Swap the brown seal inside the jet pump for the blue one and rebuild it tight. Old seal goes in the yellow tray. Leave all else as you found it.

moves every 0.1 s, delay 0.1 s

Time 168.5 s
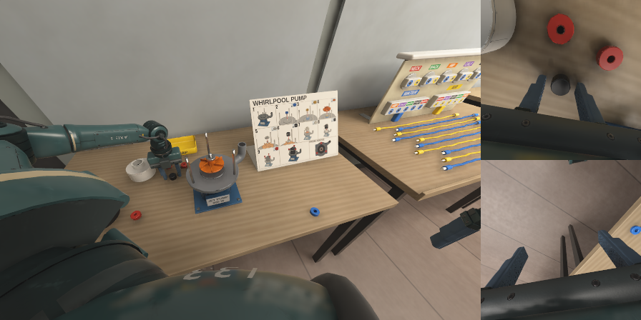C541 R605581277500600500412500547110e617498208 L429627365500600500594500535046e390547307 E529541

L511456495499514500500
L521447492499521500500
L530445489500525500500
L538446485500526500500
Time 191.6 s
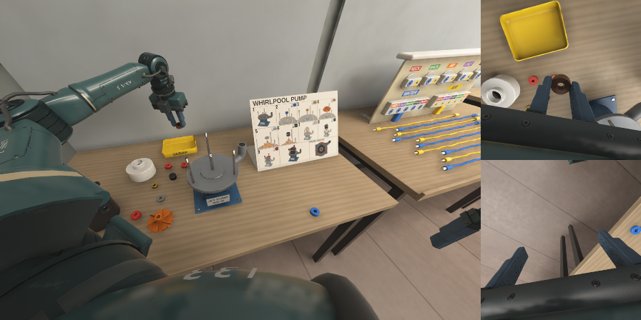C541 R605581277500600501412500547110e617498208 L437585396504598519599499487029e401543319 E529541

L471547537506485501500e511510509
L474551532506485501500e513513510
L482546522506485501500
L491538511506486501500
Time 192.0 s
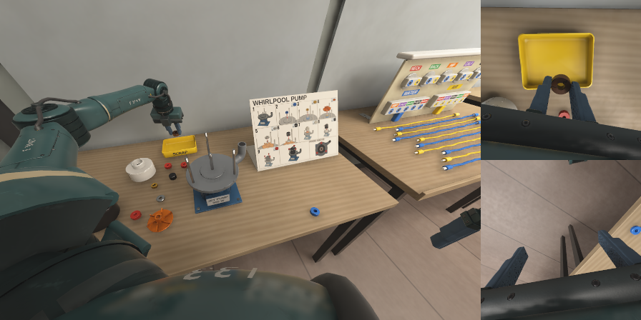C541 R605581277500600500412500547110e617498208 L423606411496596528599500513029e406547324 E529541

L497523504504492500500
L500508501
L500501500500500500500
hold
L501502500
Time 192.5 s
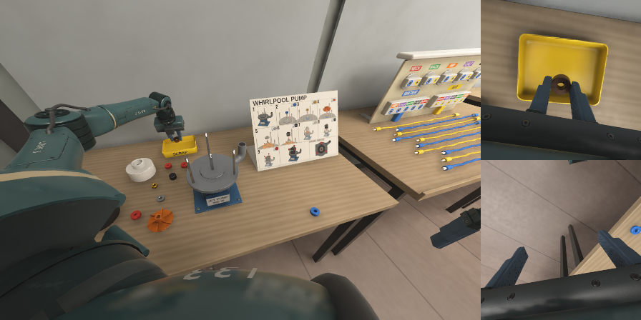C541 R605581277500600501412500547110e617498208 L422612412494595531598500520029e407549324 E529541

L500511500
L499521500
L499528500
L500528500
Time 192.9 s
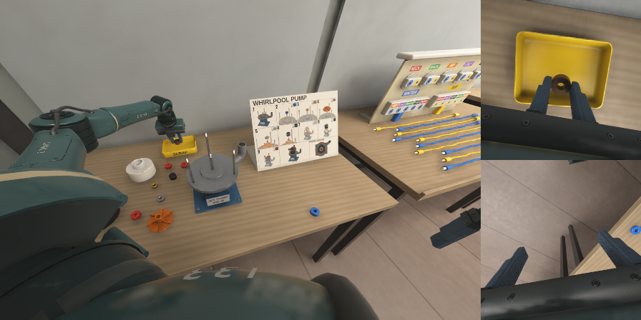C541 R605581277500600500412500547110e617498208 L422619412494595531598500520029e408552325 E529541

L501523500
L500515500
L500507499
hold
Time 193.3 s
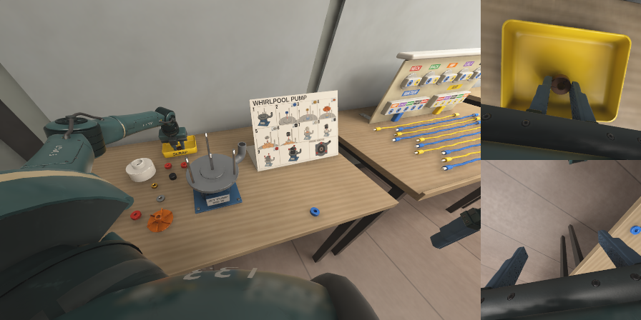C541 R605581277500600501412500547110e617498208 L422627413494595531598499520029e410554325 E529541

L500505499
hold
hold
L500502499
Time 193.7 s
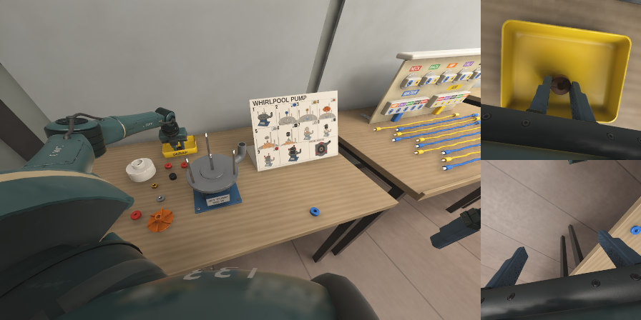C541 R605581277500600501412500547110e617498208 L422627413494595531598499520029e410554325 E529541

L500501499499500500515
L500500499
hold
hold
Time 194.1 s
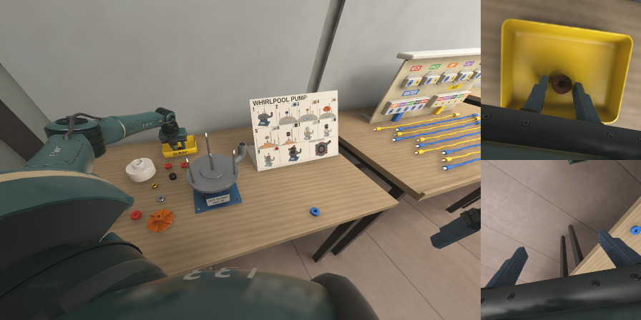C541 R605581277500600500412500547110e617498208 L422627412494595531598500520043e410554325 E529541

L500497500
L500486500
L500472500
L500460500
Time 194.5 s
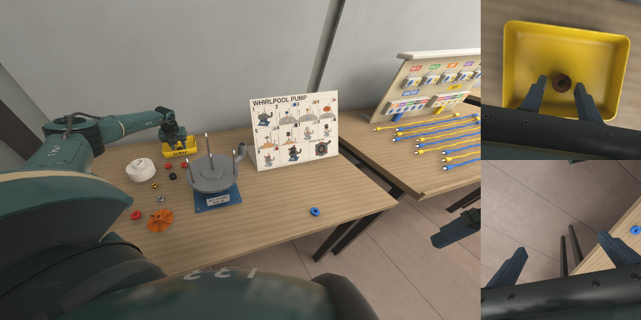C541 R605581277500600500412500547110e617498208 L422624412494595531598499520044e409553325 E529541

L500454500500500500503
L500453500
L503455498
L516463491498502500500
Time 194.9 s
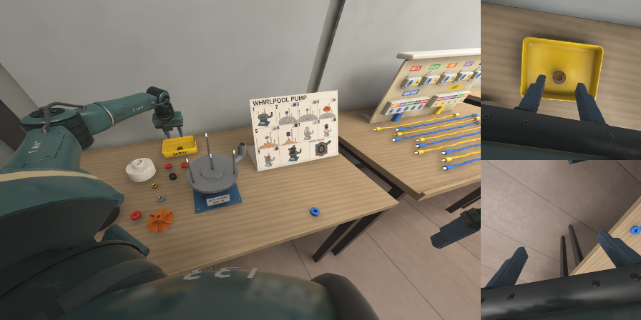C541 R605581277500600500412500547110e617498208 L422605412494595531598499520047e406548323 E529541

L529471482497504500500
L543477475497505500500
L552482469497505500500e502493500
L557487466496505499500e505494503
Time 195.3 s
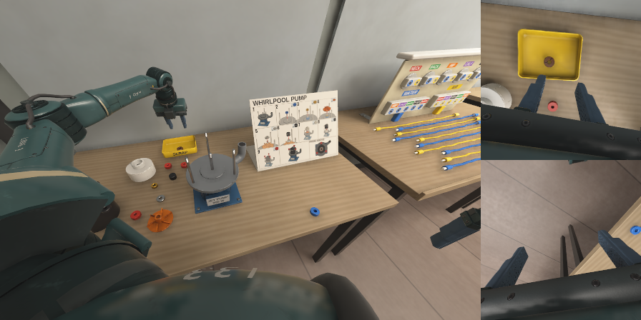C541 R605581277500600500412500547110e618498208 L437590404496596528599500514047e405543322 E529541

L557490465496505499500e509496507
L558493464496505499500e513496509
L558494465496504499500
L558496465496504500500
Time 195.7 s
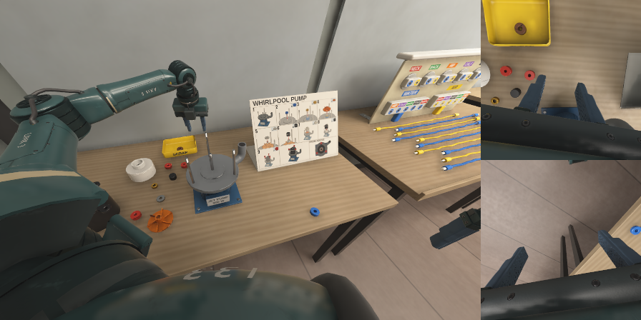C541 R605581277500600500412500547110e617498208 L462586388499597523600500507047e410541326 E529541

L557497466497505500500
L557499465496505500500
L558500465496505499500
L558502465497505499500
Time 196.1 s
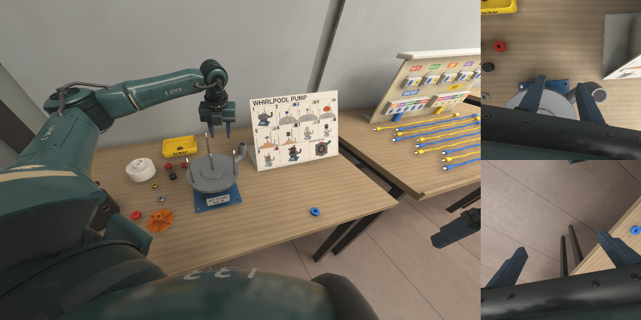C541 R605581277500600500412500547110e617498208 L485585375499598519600500501047e419541331 E529541

L557504465497505500500e540497513
Re499498501 L558505464496505500500e546496512
L557506465496504500500
L557509465497504500500
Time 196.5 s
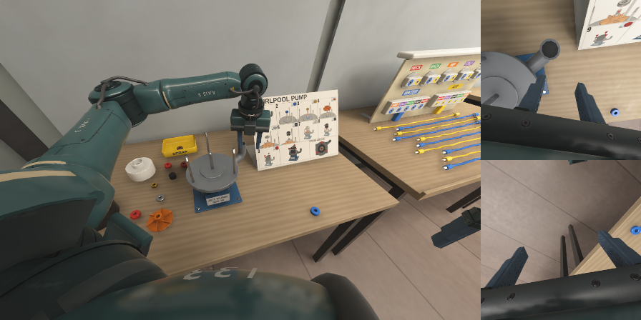C541 R605581277500600501412500547110e617498208 L514586358501599513600500492047e443540339 E529541

L556511466497505500500
L556514466497505500500
L555517466497505500500
L553521467497505500500
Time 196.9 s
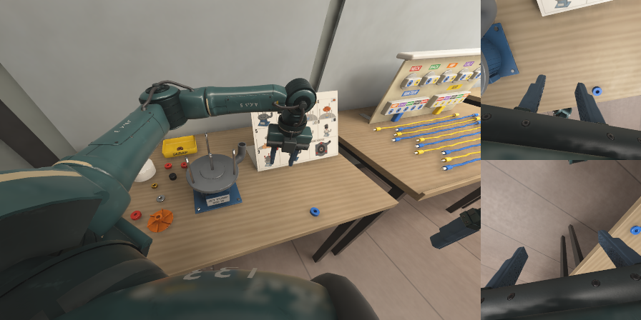C541 R605581277500600500412500547110e617498208 L535591345501600509599501486047e460542339 E529541

L550527468497505500500
L546535471497505500500
L538541476497505500500
L525541484497505500500
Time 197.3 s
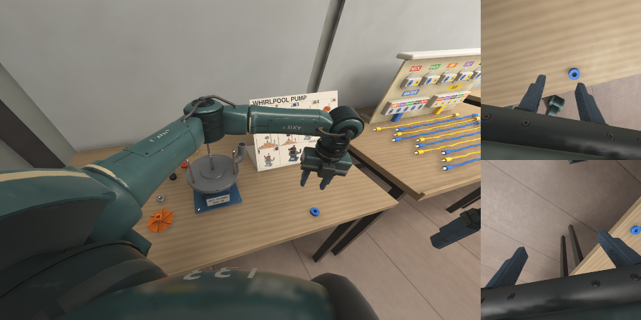C541 R605581277500600500412500547110e617498208 L558603331500600504598501479047e483548333 E529541

L513536492497504500500
L504521498
L501507500
hold
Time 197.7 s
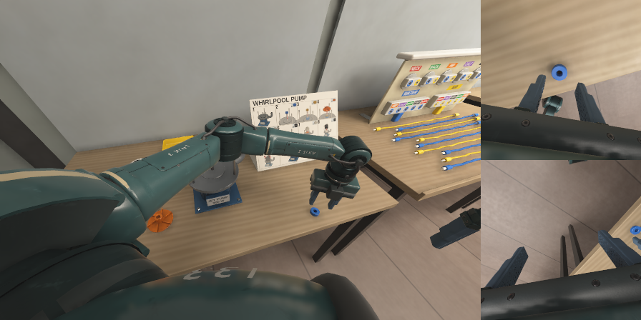C541 R605581277500600500412500547110e617498208 L565617327500600500596500474047e491556329 E529541

hold
L498512501500501500500
L497523501
L498526501
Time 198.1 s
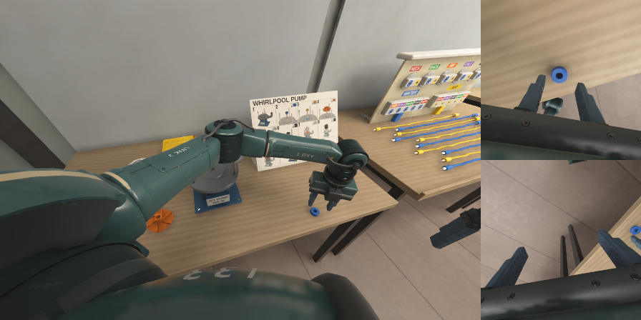C541 R605581277500600500412500547110e617498208 L565622327500600500596500473047e490559328 E529541

L499522501500500500469
L500512500
hold
L500500500
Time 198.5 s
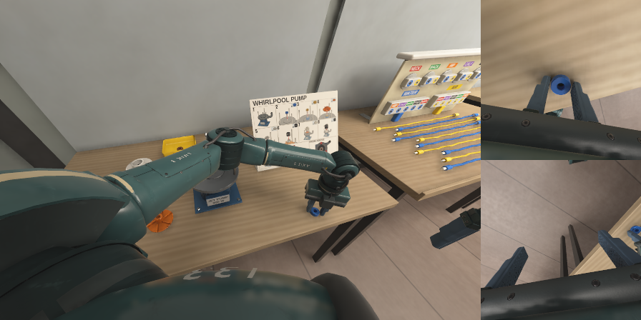C541 R605581277500600500412500547110e617498208 L564629327500600500596500473029e491562327 E529541

hold
hold
L500498500
L499486500500502500500
L498471501500504500500
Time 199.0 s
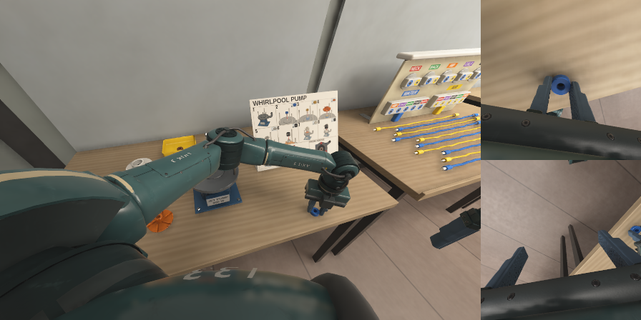C541 R605581277500600500412500547110e617498208 L564628327500600500596500472028e490560328 E529541

L492456502500505500500
L485446504500506500500
L476443506500506500500
L467446508499506500500
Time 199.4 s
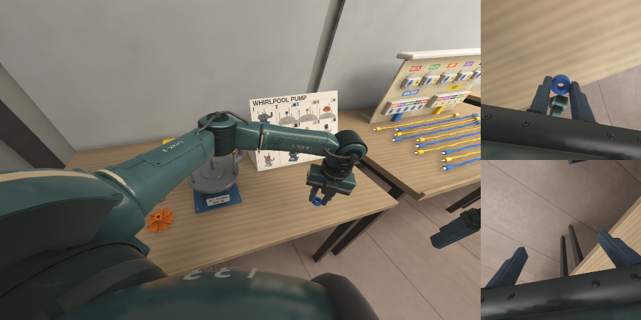C541 R605581277500600500412500547110e617498208 L559607328501600500593500464028e483549333 E529541

L460450510499507501500
L454454511499507501500
L449459512499507501500
L445464513500507501500
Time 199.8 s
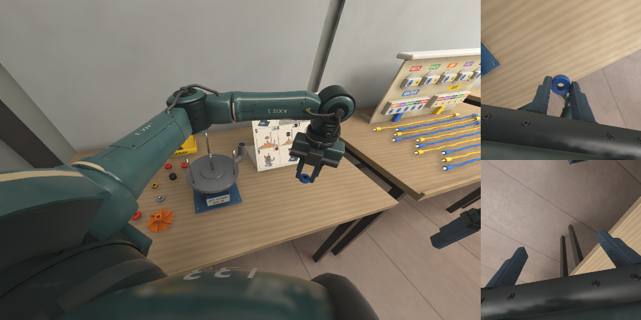C541 R605581277500600501412500547110e617498208 L544588332501600500590499456028e470542338 E529541

L443468514500507501500
L442473514499506501500e445484498
L439477514499506501500e441481492
L437480515499507500500
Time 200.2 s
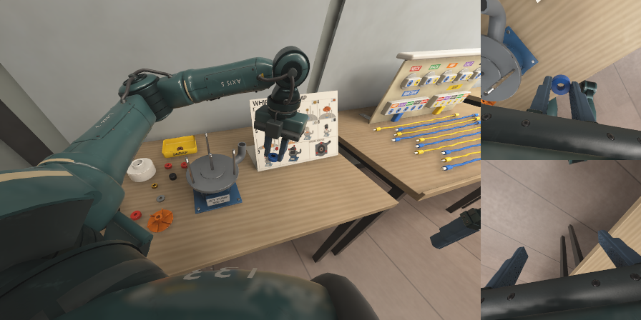C541 R605581277500600501412500547110e617498208 L516573338500600500584500446028e440533337 E529541

L436485516500507500500
L437490515500507501500
L443497513499507501500
L451504512499506501500
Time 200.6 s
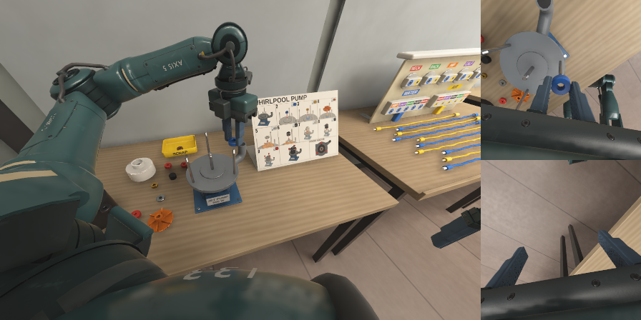C541 R605581277500600501412500547110e617498208 L489566344501600500578500438028e416534329 E529541

L467515509500505501500
L484521504500504500500
L495514501
L498505501
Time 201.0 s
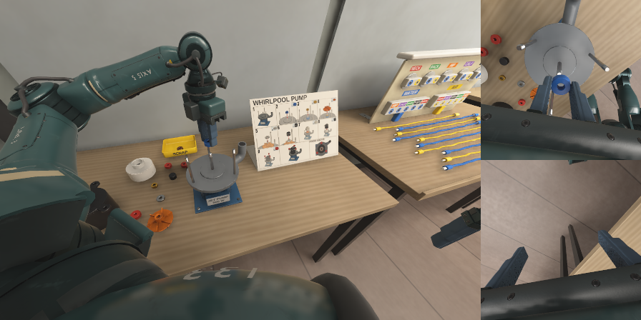C541 R605581277500600501412500547110e617498208 L476572346500600499574499432028e408538325 E529541

hold
hold
L500508500
L500516500
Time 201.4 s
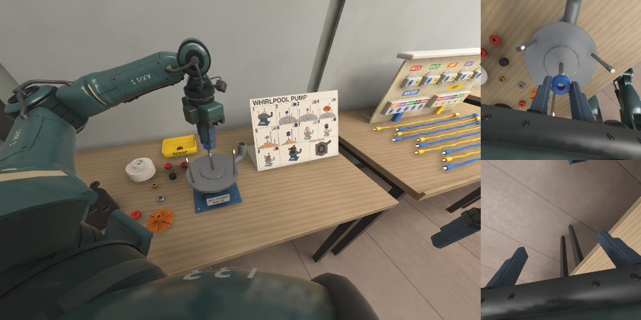C541 R605581277500600501412500547110e617498208 L476574347500600500574499432028e408539324 E529541

L500518500
L500516500e497502498
L500517500e497501498
L500520500
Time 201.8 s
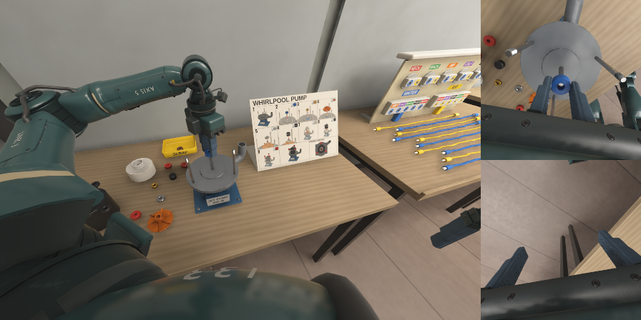C541 R605581277500600501412500547110e617498208 L476581347501600500574499432028e407541324 E529541

L499524500
L499527500
L499527500
L499526500
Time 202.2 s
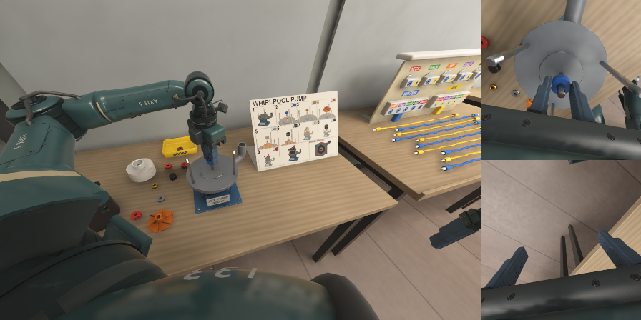C541 R605582277500600501412500547110e617498208 L476590347501600500574500432028e406543323 E529541

L499524500
L499522499
L499519499
L499517500
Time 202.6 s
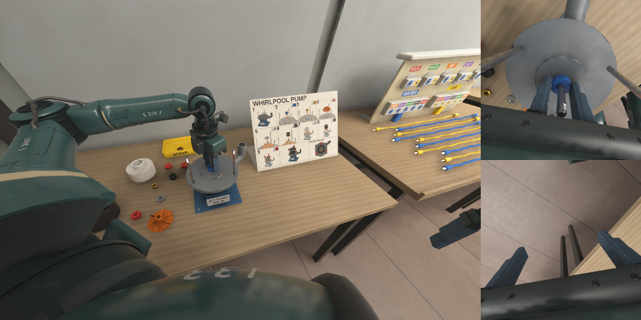C541 R605581277500600501412500547110e617498208 L477597347501600500574500432028e405545323 E529541

L499516500
hold
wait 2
L499507500
L499502500499501501516
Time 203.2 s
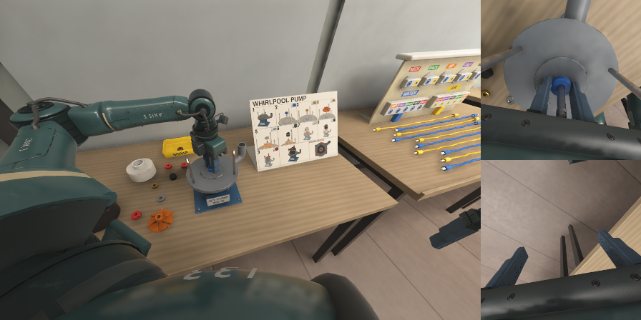C541 R605582277500600501412500547110e617498209 L477597347501600501574500433028e405545323 E529541

L499501499
hold
L500499500
L500497501
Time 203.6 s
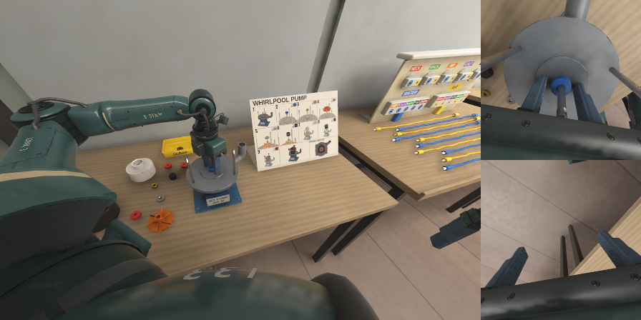C541 R605581277500600500412500547110e617498208 L476598347500600500573500432044e405545323 E529541

L500486501
L500473500
L501462500
L499459500500499500496
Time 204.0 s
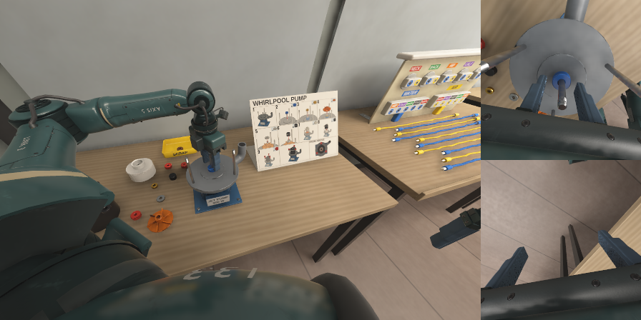C541 R605581277500600501412500547110e617498208 L476589347500600500573500432044e406543323 E529541

L491469501
L480483502
L463497505
L449509506
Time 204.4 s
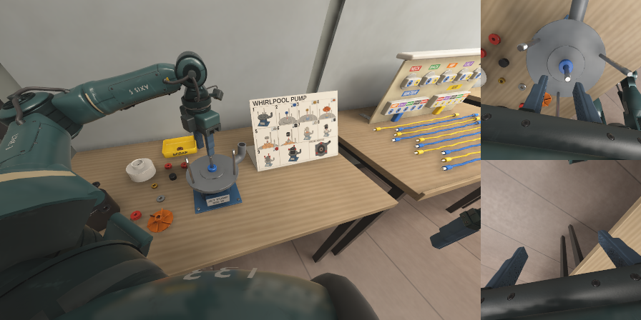C541 R605581277500600500412500547110e617498208 L472578347500600500574500432040e404541322 E529541

L441518507
L441523508
L442528508
L443532507
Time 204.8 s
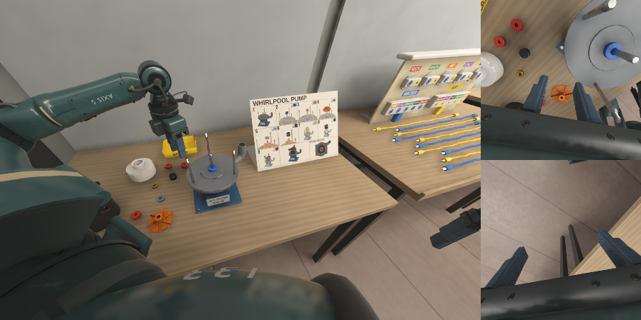C541 R605581277500600501412500547110e617498208 L445586350501600500574500432040e386543301 E529541

L446537506e482502469
L450541506e487502475
L459546505e492501484
L466550504e496499492
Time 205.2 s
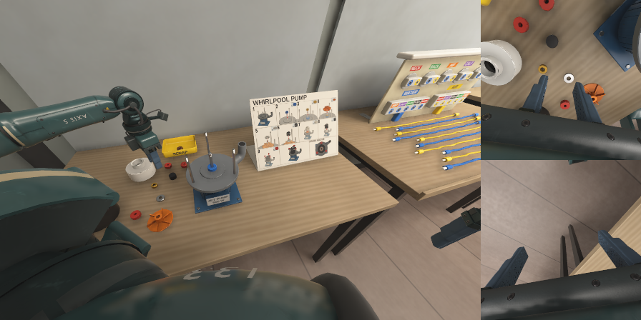C541 R605581277500600501412500547110e617498208 L422602353501600500574499433040e381543290 E529541

L478545503e499500500
L489536501e501500504
L497520500e502501504
hold
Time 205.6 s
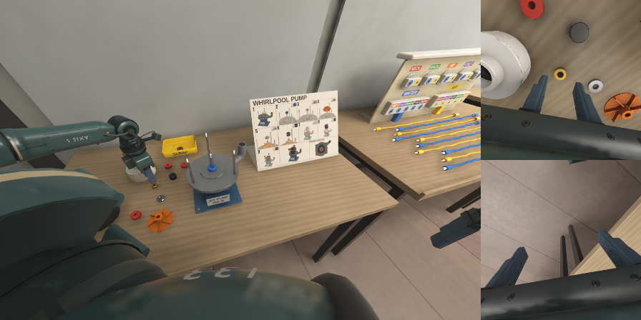C541 R605581277500600501412500547110e617498208 L414621354500600500574499433040e381543291 E529541

hold
hold
hold
hold
L500509500
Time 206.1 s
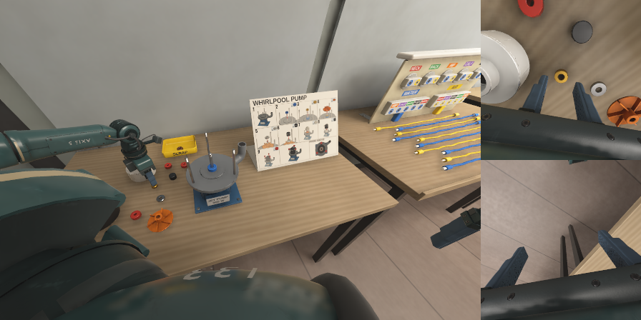C541 R605581277500600500412500547110e617498208 L414621354500600500574500433040e381543291 E529541

L501517500
L501519500
L500515500500500500470
L499508500
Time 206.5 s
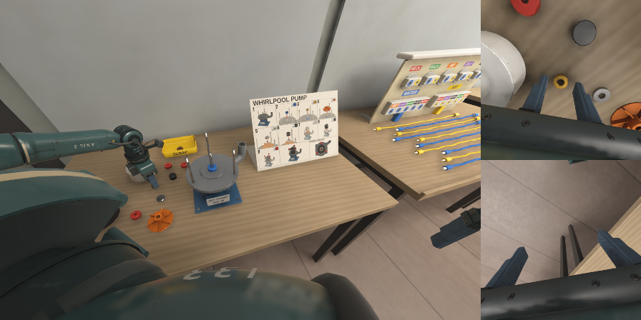C541 R605581277500600500412500547110e617498208 L414627354500600500574500433040e382544293 E529541

L500503500
hold
hold
hold
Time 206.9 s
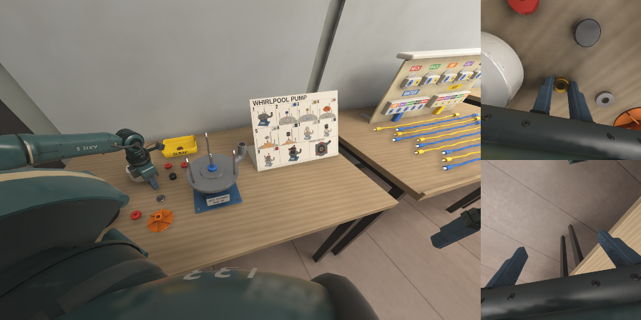C541 R605581277500600501412500547110e617498208 L414629354500600500574500433023e382544293 E529541

L500498500
L502487500
L505473500
L514460498
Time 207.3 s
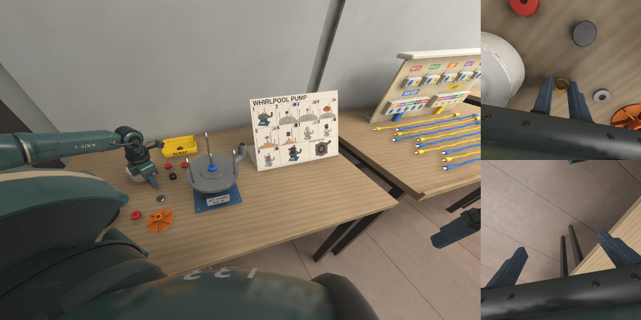C541 R605581277500600500412500547110e617498208 L415625354500600500574500433023e382543292 E529541

L525451497
L534449496
L541451495
L546454495
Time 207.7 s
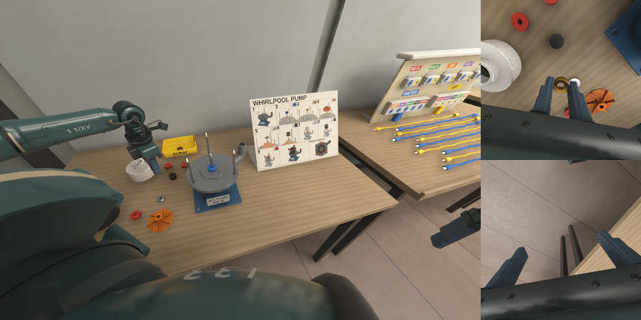C541 R605581277500600500412500547110e617498208 L429601352500600500574500432023e382543294 E529541

L547457495
L549459494
L551461493e525496536
L553463493e530491537
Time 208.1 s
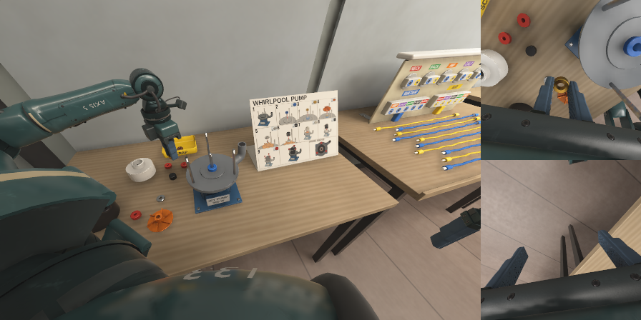C541 R605581277500600500412500547110e617498208 L451583350500600500574500432023e391543308 E529541

L553467494e534488537
L550473494e536487534
L544480494
L530497496
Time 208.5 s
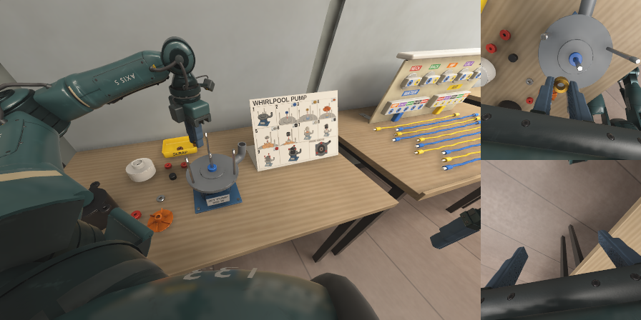C541 R605581277500600500412500547110e617498208 L472571347500600500574500432023e405537322 E529541

L516511498
L505512499
L501505500
hold
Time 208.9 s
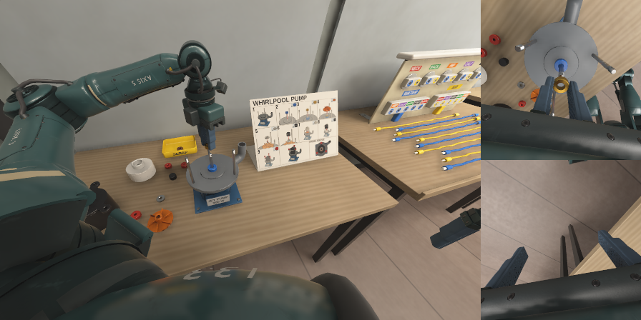C541 R605581277500600500412500547110e617498208 L476574347500600500574500432023e408538324 E529541

hold
L500508500
L500515500
L500515500
L500513500
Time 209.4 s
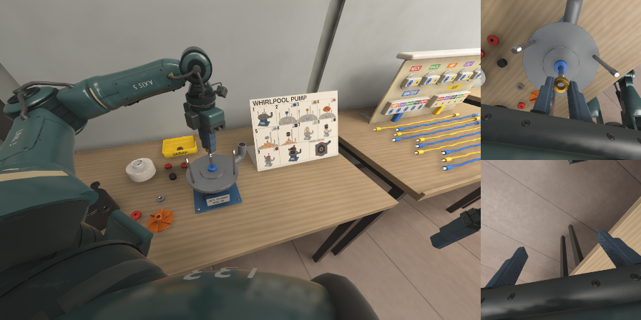C541 R605581277500600500412500547110e617498208 L476577347500600500574500432023e407539324 E529541

L500517500
L500522500
L500525500
L500526499
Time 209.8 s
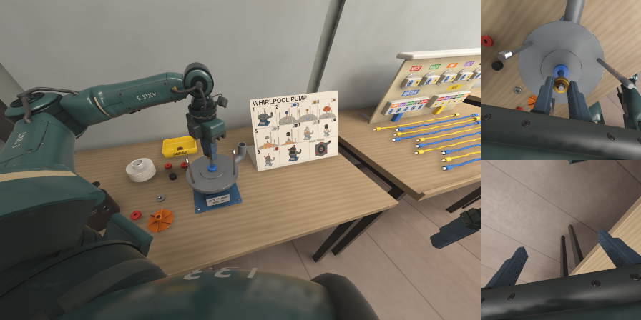C541 R605581277500600500412500547110e617498208 L476586347500600500574500432023e406542323 E529541

L499520500
L499513500
L500507500
hold
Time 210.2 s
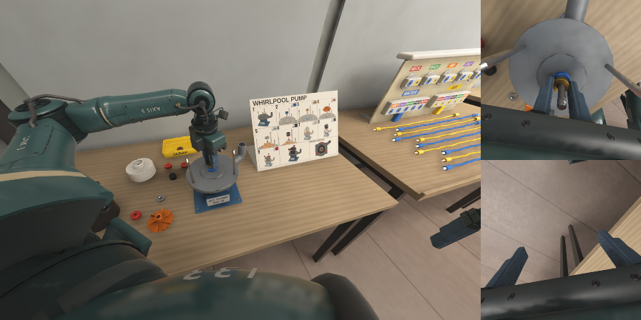C541 R605581277500600500412500547110e617498208 L476594347500600500574500432023e405544323 E529541

hold
L500502500
L500501500500500500515
hold
hold
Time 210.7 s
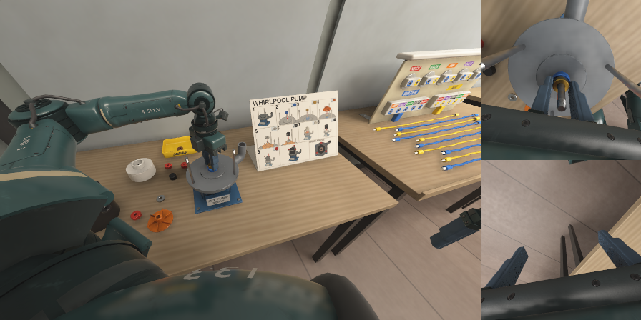C541 R605581277500600500412500547110e617498208 L476594347500600500574500432035e405544323 E529541

hold
L500497500
L500486500
L500472500
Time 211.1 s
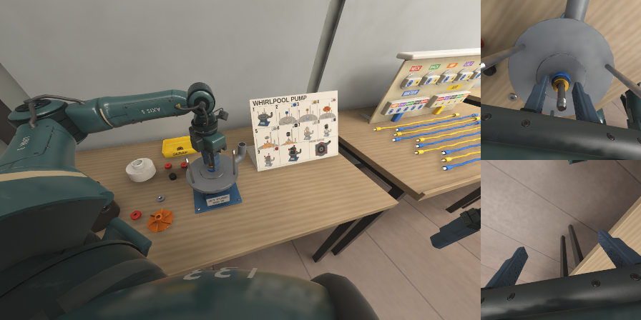C541 R605581277500600500412500547110e617498208 L476593347500600500574500432038e405544323 E529541

L500461500
L498455499500500500503
L488455492e495485495
L475460483
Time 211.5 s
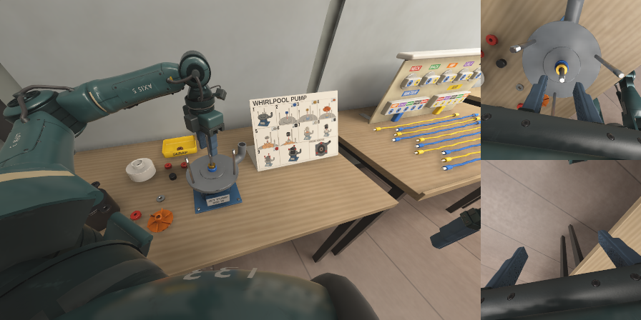C541 R605581277500600500412500547110e617498208 L475576346500600500574500432041e406540324 E529541

L461472474
L452488468
L448506466
L450521467
